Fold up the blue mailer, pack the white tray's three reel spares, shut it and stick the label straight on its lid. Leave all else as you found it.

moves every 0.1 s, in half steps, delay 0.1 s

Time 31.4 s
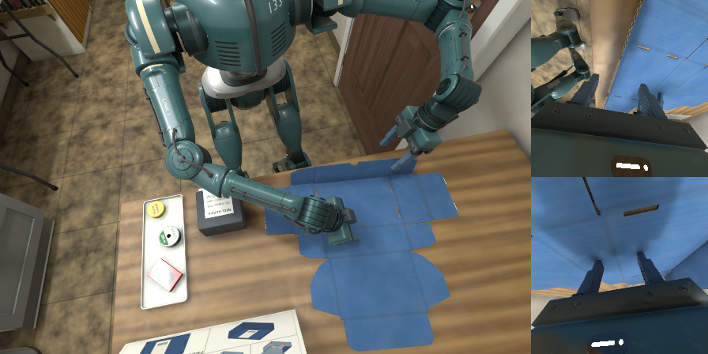C564 R550682301558581509485500599059e448629323 L574659343464592487515492401070e610613423

L552514584506502513500
L548538574506502513500
L539564550504502513500
L529584522505500509500
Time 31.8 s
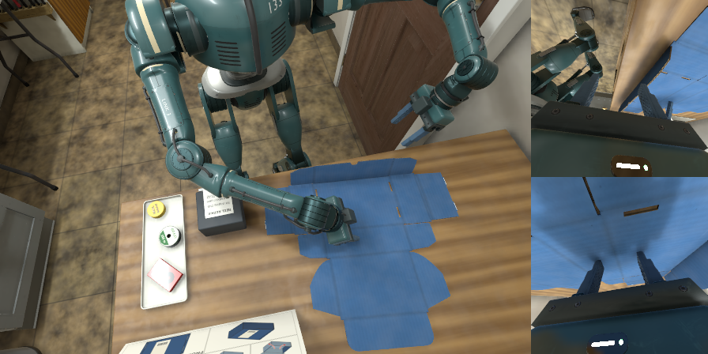C564 R550682301558581509485500599059e448629323 L585662362454589491514497401070e610607441

L518580499503500505500
L513556482
L509530481
hold
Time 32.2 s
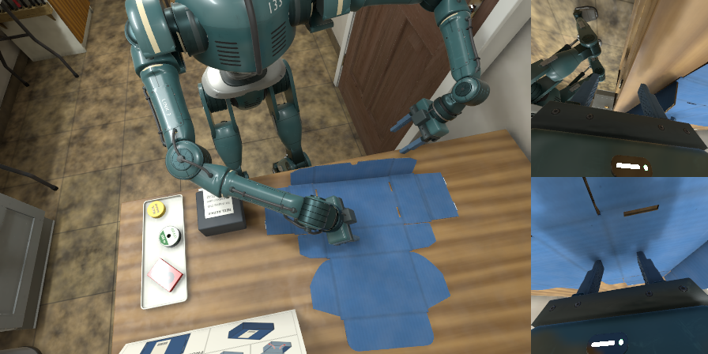C564 R550682301558581509485500599059e448629323 L590678363450586493514500401070e610611439

L500502498
hold
hold
R497516506 L509500491
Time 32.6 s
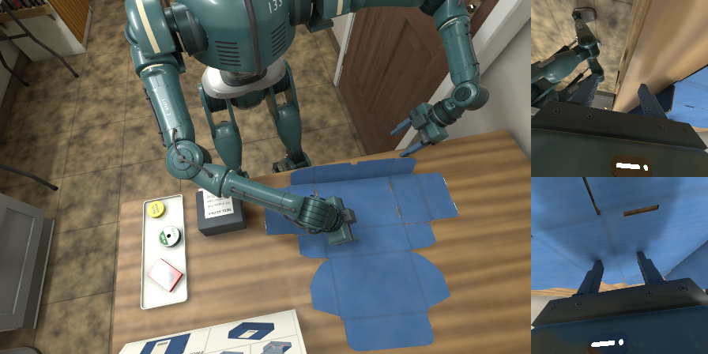C564 R550682301558581509485500599059e448629323 L590679362450587493514500401070e610612438

R497514506 L519500483e501504482
L519502481e501504478
L515502480500502500504
L513500470500506500500
